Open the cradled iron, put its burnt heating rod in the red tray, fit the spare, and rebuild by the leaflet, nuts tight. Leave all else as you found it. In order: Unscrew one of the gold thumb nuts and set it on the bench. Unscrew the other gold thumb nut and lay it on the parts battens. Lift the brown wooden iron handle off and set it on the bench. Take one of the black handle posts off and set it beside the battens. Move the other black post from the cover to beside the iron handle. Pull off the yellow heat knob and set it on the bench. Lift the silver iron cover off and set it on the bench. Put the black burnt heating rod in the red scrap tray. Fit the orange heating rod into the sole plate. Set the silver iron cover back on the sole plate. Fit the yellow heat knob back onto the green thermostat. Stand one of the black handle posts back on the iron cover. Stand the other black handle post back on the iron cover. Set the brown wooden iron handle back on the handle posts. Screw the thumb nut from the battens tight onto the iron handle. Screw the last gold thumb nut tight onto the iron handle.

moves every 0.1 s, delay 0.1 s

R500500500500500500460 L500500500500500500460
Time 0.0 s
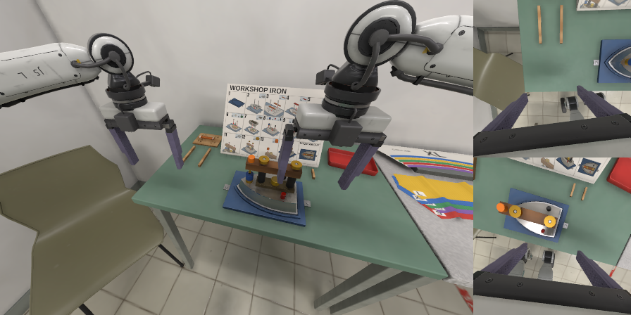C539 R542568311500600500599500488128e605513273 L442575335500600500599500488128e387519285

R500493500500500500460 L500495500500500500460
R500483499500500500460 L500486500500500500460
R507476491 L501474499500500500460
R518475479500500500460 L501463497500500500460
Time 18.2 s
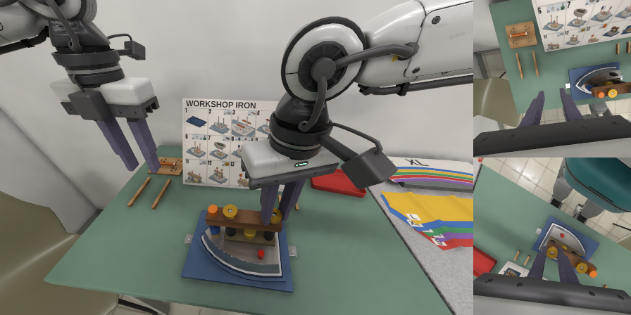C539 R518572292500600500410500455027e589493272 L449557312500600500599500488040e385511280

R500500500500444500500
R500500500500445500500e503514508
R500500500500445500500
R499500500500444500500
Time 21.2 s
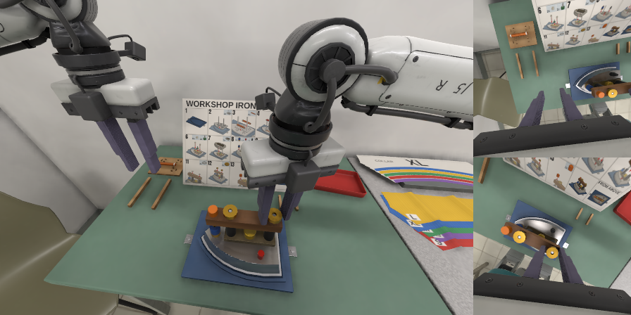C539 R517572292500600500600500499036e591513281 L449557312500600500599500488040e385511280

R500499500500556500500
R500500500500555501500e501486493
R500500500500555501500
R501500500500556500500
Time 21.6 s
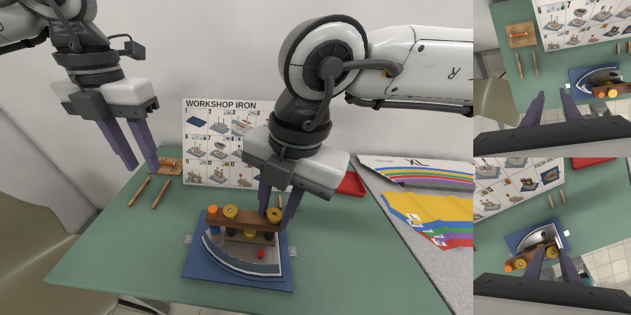C539 R517572292500600500567500426036e591507279 L449557312500600500599500488040e385511280

R500500500500556500500e499485493
R500500500500556500500
R500500500500556500500
R500500500500556500500e498484491
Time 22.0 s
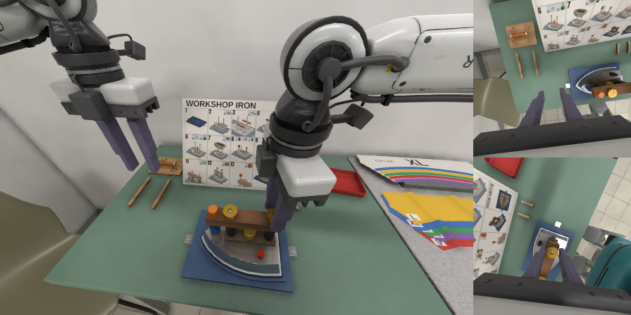C539 R518572292500600500489500401036e591501276 L449557312500600500599500488040e385511280

R500500500500555500500
R500499500500555500500
R500500500500556500500e495482489
R500500500500556500500
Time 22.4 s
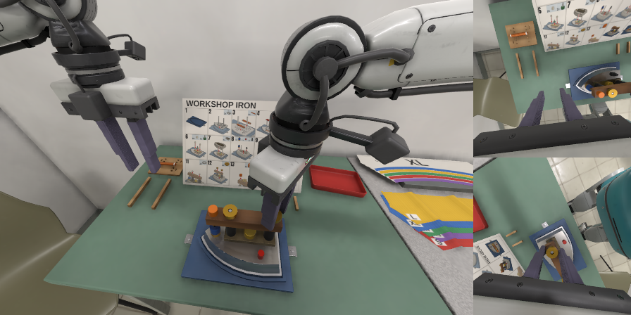C539 R518572292500600500419500441036e589493272 L449557312500600500599500488040e385511280

R500500500501556500500
R500500500501556500500
R500500500500556500500e491481487
R500500500500555500500
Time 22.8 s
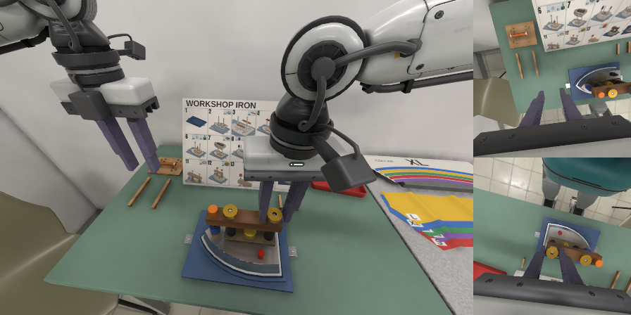C539 R518572292500600500402500522036e586485266 L449557312500600500599500488040e385511280

R500499500500555500500
R500500500500556500500
R500500500500556500500e484481483
R500500500500555500500
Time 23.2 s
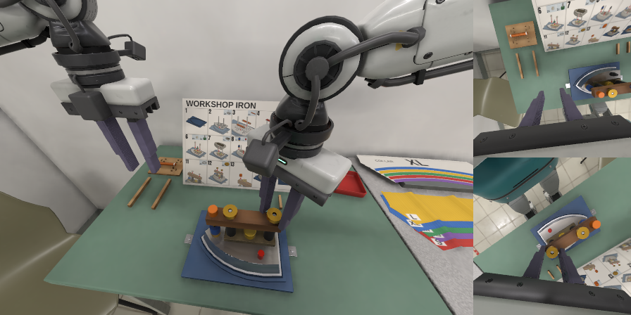C539 R518572292500600500451500587036e580478260 L449557312500600500599500488040e385511280

R500499500500555500500
R500500500500556500500
R500500500500552500464e477483481
R500500500500532500500
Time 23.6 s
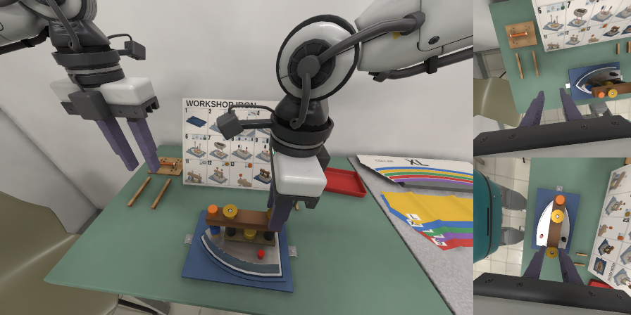C539 R518572292500600500531500595036e571470252 L449557312500600500599500488040e385511280

R500499500500511500500
R500500500
R500500500500500500500
hold
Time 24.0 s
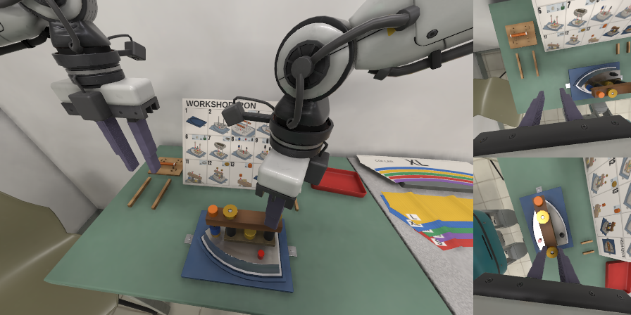C539 R518572292500600500549500587027e570469251 L449557312500600500599500488040e385511280

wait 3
R500500500500477500500
R500500500500454500500
R500500500500446500500
R500500500500446500500
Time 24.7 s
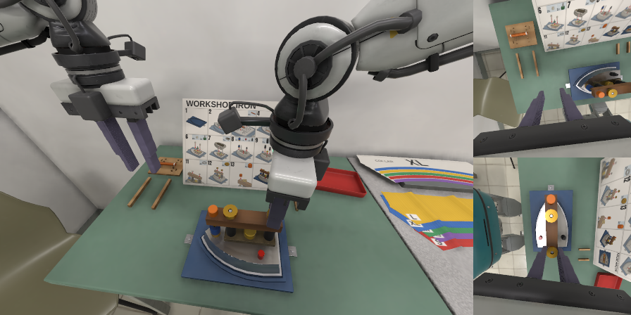C539 R518572292500600500507500600027e576473256 L449557312500600500599500488040e385511280

R500500500500445500500
R500500500500445500500
R500500500499446500500
R500500500499446500500
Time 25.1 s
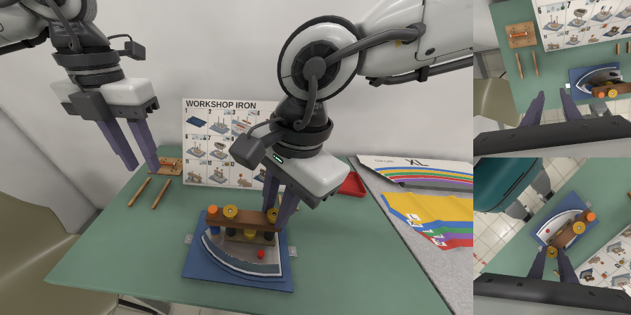C539 R518572292500600500432500573027e583481263 L449557312500600500599500488040e385511280

R500500500499446500500e510517513
R500500500500445500500
R500500500500445500500
R500500500500445500500
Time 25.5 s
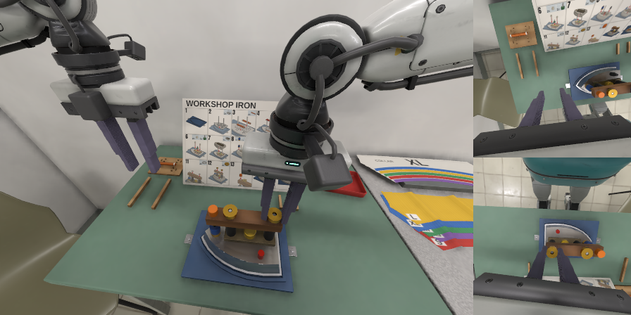C539 R518572292500600500400500500027e588489269 L449557312500600500599500488040e385511280

R500500500500446500500e506516510
R500500500500446500500
R500500500500445500500
R500500500500445500500e503515509
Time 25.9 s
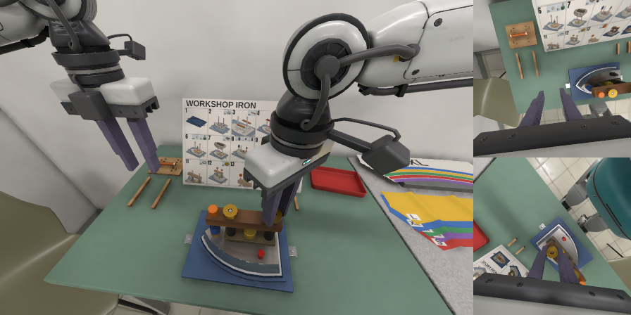C539 R518571292500600500431500427027e590497274 L449557312500600500599500488040e385511280

R500500500500445500500
R500500500500445500500
R500500500500446500500
R500500500500446500500e500513507
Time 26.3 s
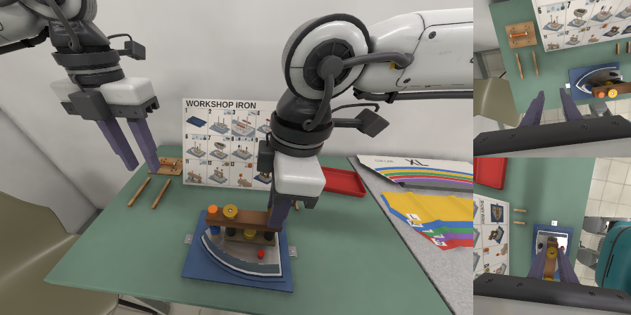C539 R518571292500600500507500400027e591504277 L449557312500600500599500488040e385511280

R500500500500445500500
R500500500500445500500
R500500500500445500500e500513506
R500500500500445500500
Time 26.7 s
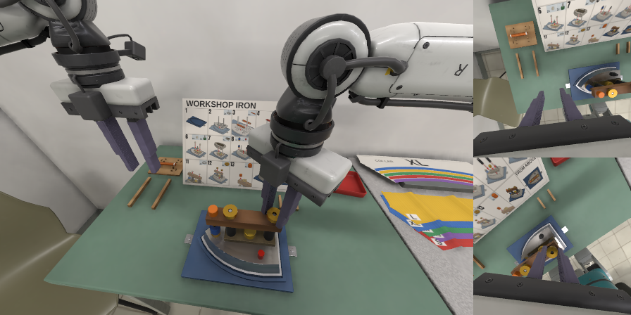C539 R518572292500600500577500437027e592510280 L449557312500600500599500488040e385511280

R500500500500445500500
R500500500500446500500e499511505
R500500500500446500500
R500500500500445500500
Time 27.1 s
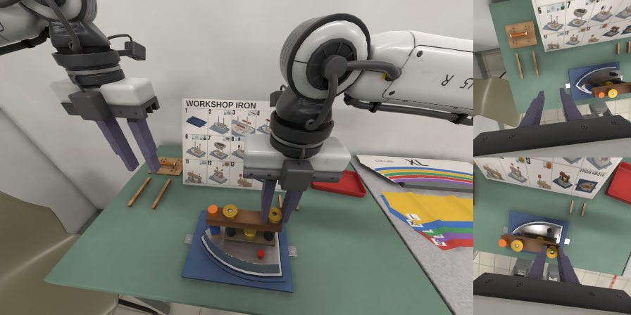C539 R518572292500600500599500513027e591515282 L449557312500600500599500488040e385511280

R500500500500445500500
R500500500500445500500e499509503
R500500500500445500500
R500500500500449500500
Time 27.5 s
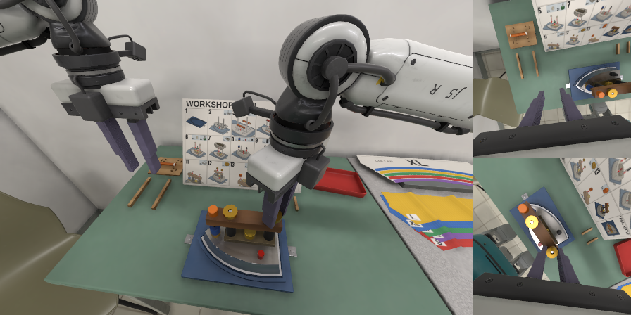C539 R518571292500600500558500582027e590520284 L449557312500600500599500488040e385511280

R500499500500468500500
R500498500
R499498500
R499499500500500500500
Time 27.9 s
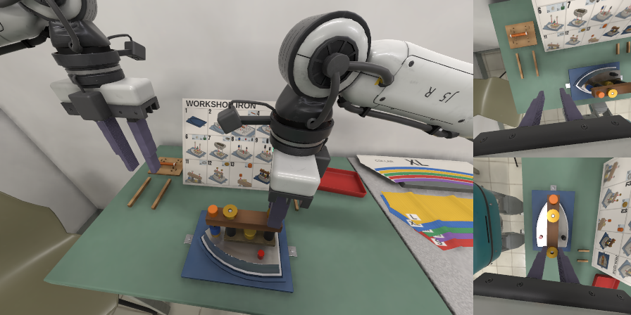C539 R518571292500600500523500597027e590522285 L449557312500600500599500488040e385511280

hold
hold
R500493500 L506500498500508500500
R503487500500501501500 L513500495500516500500
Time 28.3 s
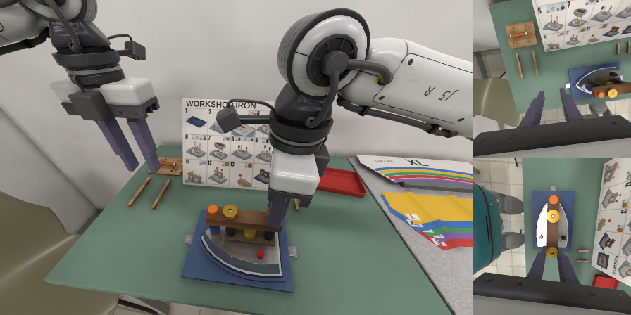C539 R518570292500600500523500597027e590521285 L450557312500600500599500483040e385511281

R514485502500507501500 L522500491500519500500
R527487504500515500500 L529500489500520500500
R538492506500518500500 L534500487500520500500
R543497507500518499500e534501478 L536500486500519500500e525490515
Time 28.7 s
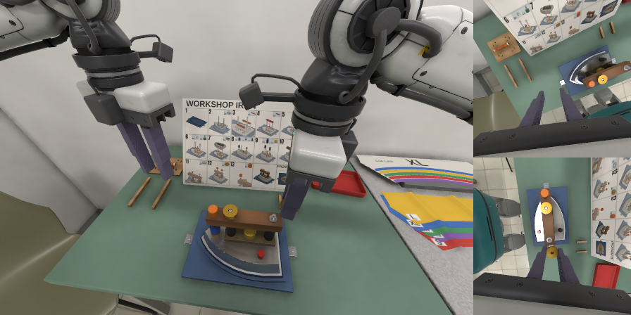C539 R528565294499600500540500592027e599520280 L462557308500600500589500455040e393509286

R545501507500518499500e534503476 L537500486500519500500e527489514
R545502507500518499500e532505475 L537500487500519500500e528491514
R545505507500518500500e530508474 L537500487499519499500e530493514
R544507507500518500500e528508473 L536500486499519499500
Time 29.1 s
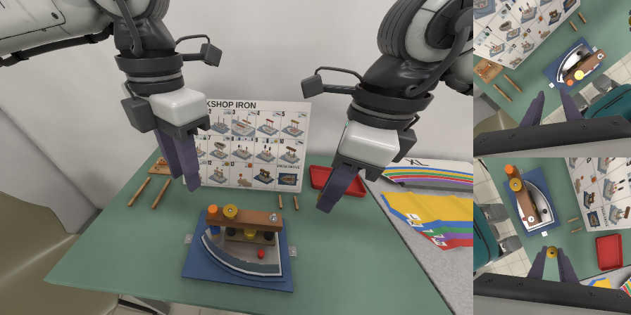C539 R547565297499600500563500578027e613522269 L478557302500600500573500432040e405505292

R543510507500518499500 L536501486500519500500
R542514507500518499500 L535504487500519500500
R541519506500518500500 L529513489500519499500
R539523506500518500500 L521520492500519499500
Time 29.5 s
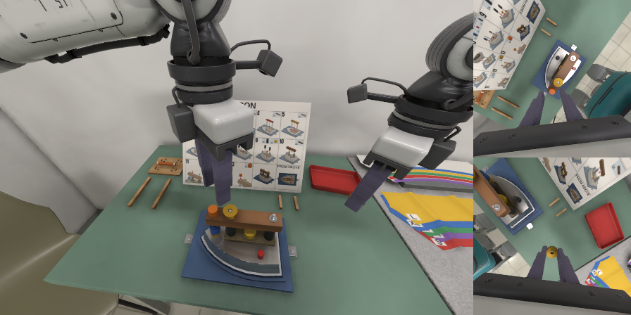C539 R566572300499600500582501558027e623528257 L492560296500600500550500413040e418504298

R534528506500518499500 L512520495500519500500
R529532505500518499500 L505516499500518500500
R523537504500518500500 L501509500500511499500
R518540503500518500500
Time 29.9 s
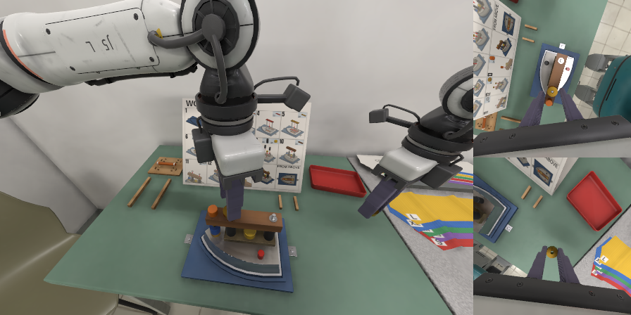C539 R579586302499600499594501533027e629534248 L496567295500600500528500404040e422509301

R513541502501518499500
R509540501501518499500
R504532500500518500500
R501521500500516500500e501503498
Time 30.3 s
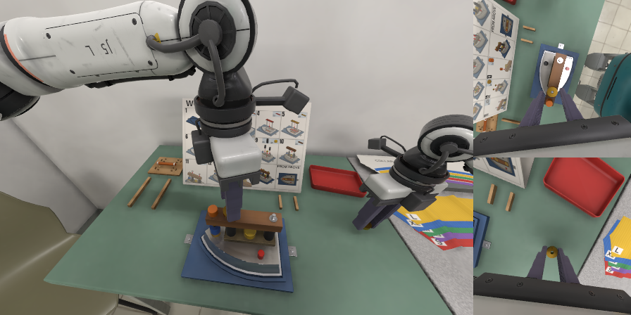C539 R583602302500600500600500506027e630540244 L496567295500600500528500404040e421509301

R500510500500510500500
R500502501
R500500500
hold
hold
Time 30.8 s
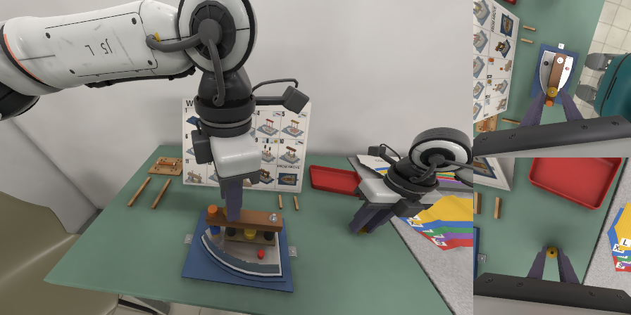C539 R583605302500600500600500497027e630540244 L496566295500600500528500404040e421509301

hold
R500505500 L500506500e500499500
R500509500 L500511500
R500509500 L500511500
R500507501 L500510499
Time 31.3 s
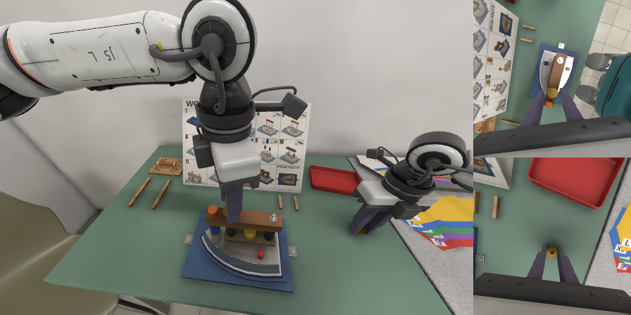C539 R583608302500600500600500497027e630541244 L496570295500600500528500404040e421510301

R500504500501500500500 L500506499
hold
hold
R500501500499500500513 L500500501500500500460
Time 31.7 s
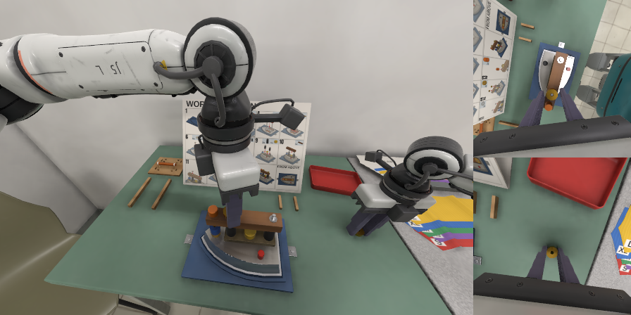C539 R583609303500600501600500497027e631541244 L496572295500600500528500404040e421511301

hold
hold
hold
hold
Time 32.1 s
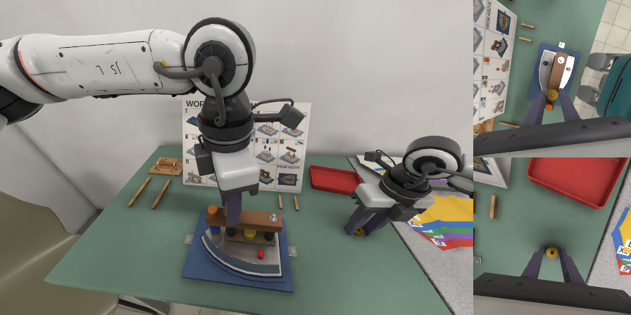C539 R583609303500600500600500497040e630541244 L496572295500600500528500404027e421511301

hold
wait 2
R500491500 L500499500500477501500
R500482500500501500503 L500499500500454501500e500488495
R500482500500508500500 L500499500500445500500
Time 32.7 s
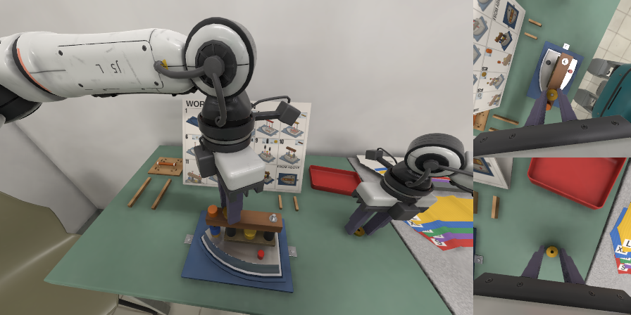C539 R583605303500600500600500497040e630540244 L496572295500600500558500418027e421509300

R500487500500515500500 L500499500501444500500e499483492
R499489500500518500500 L500499500501444500500
R499488499500518500500 L500499500500444500500e500483491
R499486499500518500500 L500499500500444500500
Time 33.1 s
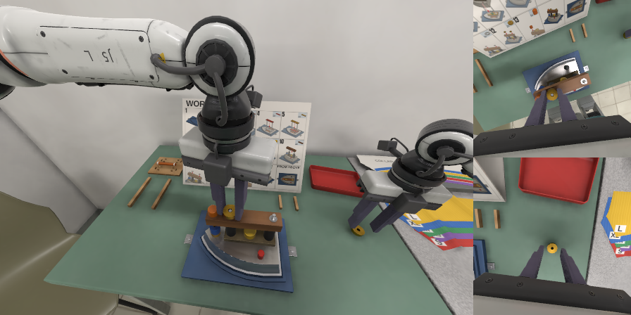C539 R583600302500600500596500473043e630538244 L496572295500600500599500488027e421502297

R499485500500518500500 L500499500500444500500
R499486500500518500500 L500499500500444500500e502482490
R499486499500518500500 L500499500500444501500
R498486498500518500500 L500499500500444501500
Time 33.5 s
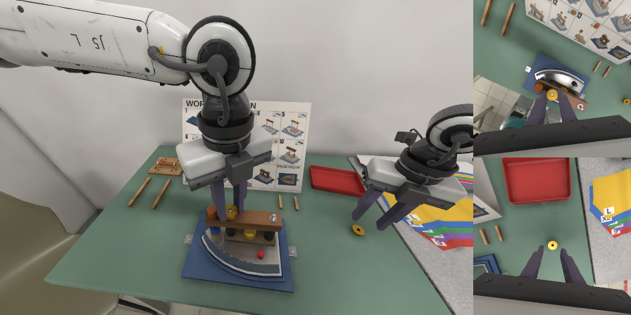C539 R583593302500600500585500447043e630536245 L496572295500600500575500566027e421495293

R497486499500518500500 L500499500500444500500e504482487
R497486498500518500500 L500499500500444500500
R497486497500518501500 L500499500500444500500
R495487497500518500500 L500499500500444500500e507481485
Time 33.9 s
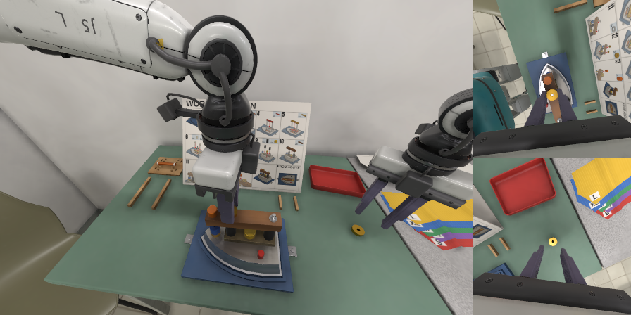C539 R581587301500600500567500426043e630535246 L496572295500600500501500600027e423488288

R494487497500518500500 L500499500500444500500
R493489496500518500500 L500499500500444500500
R492490495500518500500 L500499500500445501500e510482482
R491492495500518500500e498493503 L500499500500445501500
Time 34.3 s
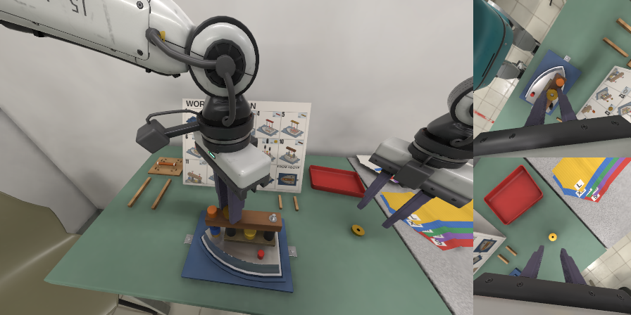C539 R578582299500600500545500411043e629533247 L496572295500600500427500568027e426479280

R491495495500518501500 L500499500500444500500
R491498495500518501500 L500499500500444500500e511486484
R492499495499518500500 L500499501500444501500e506493492
R494499496499518500500 L500499501500444501500e501500499
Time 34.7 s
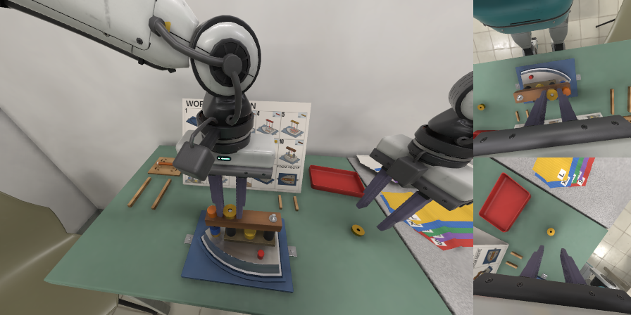C539 R574581297500600500519500402043e628531248 L496572295500600500400500491027e430474274

R495500497500518500500 L500499501500444501500e502499498
R496500498500518500500 L500499500500444501500e502498498
R497500498500517500500 L500499500500445501500e502498498
R498501499500511500500 L500499500500445501500
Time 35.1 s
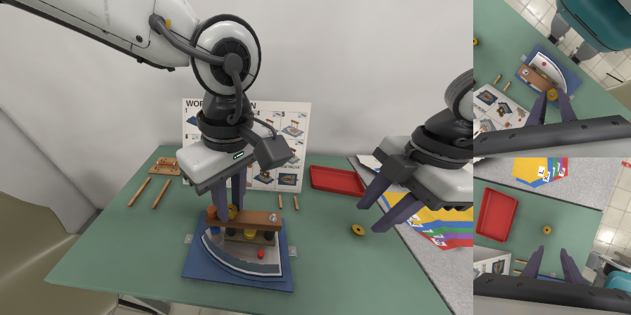C539 R573580296500600500492500400043e628530249 L496571295501600500440500420027e430473273

L500499500500444501500
R500500500 L500499500500444501500
L500499500500448501510
L500499500500467501509
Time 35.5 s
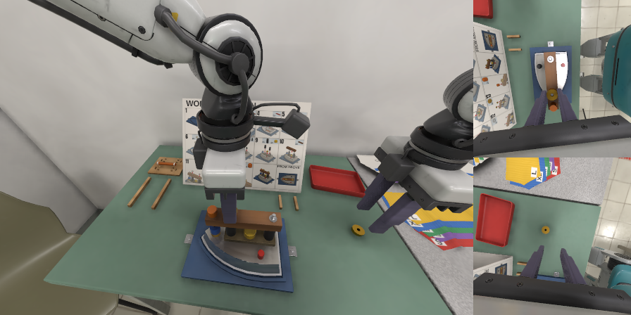C539 R572580296500600500489500401043e628530249 L496571295500600500518500402027e437468264

hold
hold
hold
hold
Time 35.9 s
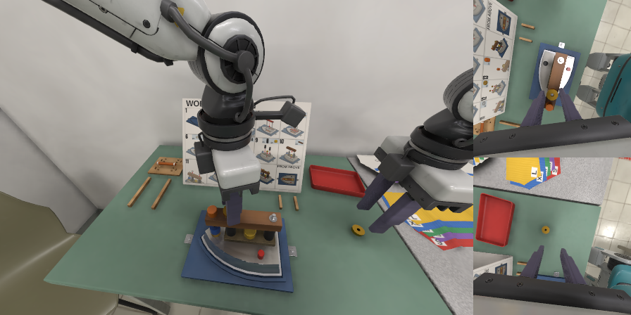C539 R572580296500600500489500401043e628530249 L496571295500600500528500404036e439467263

L499501500500500500500
hold
hold
hold
